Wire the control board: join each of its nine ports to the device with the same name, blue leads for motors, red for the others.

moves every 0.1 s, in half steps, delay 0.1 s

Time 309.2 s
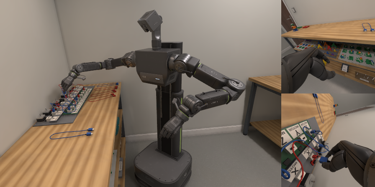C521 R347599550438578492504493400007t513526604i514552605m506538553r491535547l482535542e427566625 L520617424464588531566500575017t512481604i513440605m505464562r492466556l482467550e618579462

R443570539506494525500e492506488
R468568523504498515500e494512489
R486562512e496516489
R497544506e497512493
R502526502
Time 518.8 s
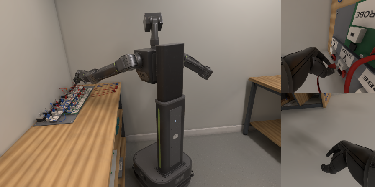C521 R585596693514568572405488530017t513519604i513560605m505536562r492534555l482533550e630589592 L333613638429571499504503400004t514474605i513451605m506463556r492465550l482466546e408574557

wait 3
L500500500500496502500
L500504502500492502500
L500506502
L502506500
L502504498500498502500
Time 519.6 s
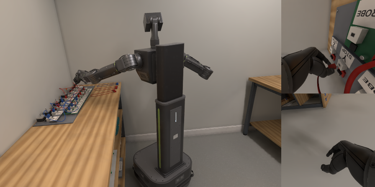C521 R585596693515568572405488530017t513519604i513560605m505536562r492534555l482533550e630589592 L332614639429570497507503400004t514474605i513451605m506463556r492465550l482466546e408575558

hold
L500500498
hold
hold
hold
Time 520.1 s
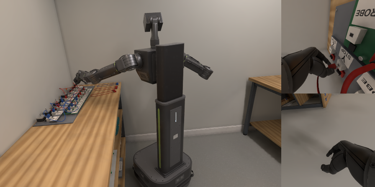C521 R585596693514568572405488530017t513519604i513560605m505536562r492534555l482533550e630589592 L332614639428570496508503400004t514473605i513451605m506463556r492465550l482466546e408575558

hold
L500500498
L500502498500498502500
hold
L502502498
L502502498
L502502498
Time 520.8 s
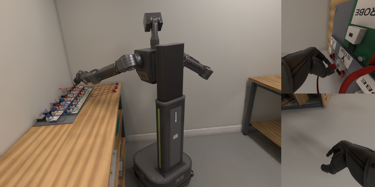C521 R585596693514568572405488530017t513519604i513560605m505536562r492534555l482533550e630589592 L332615639428569496509503400004t514473605i513451605m506463556r492465550l482466546e409575558

L500502498502508500500
L500502498502512500500
L498504498500506500500
L500504498500494500500
L500502500500482500500t502494498
